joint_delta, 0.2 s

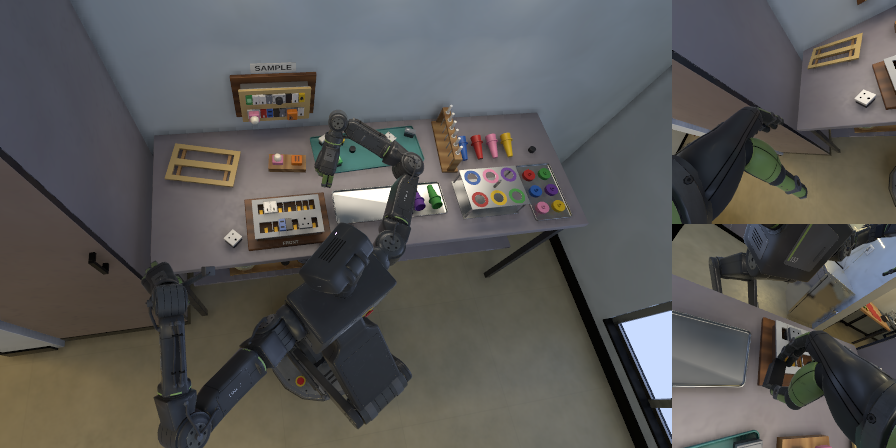R joints 91 59 -74 90 129 -107 -83, 397 -276 132, 0 0 -100, -59 81 -1, 38, tips 14 21 124, 24 74 125, 5 73 125, -10 42 56, -22 41 51. L joints 34 116 11 118 117 -84 30, 302 357 305, 0 0 -100, -100 0 0, 96, tips 15 12 123, 21 -106 124, 4 -106 125, -13 -107 122, -28 -104 102. Torso joints 332. Base. Camera -131 301 1377, 26 -35 -90, -63 -77 11

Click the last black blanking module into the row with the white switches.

R517404480500512501487485t506544481i497474492m500477491r500500500l501499501 L496504505495504499497500 T497 B500500500
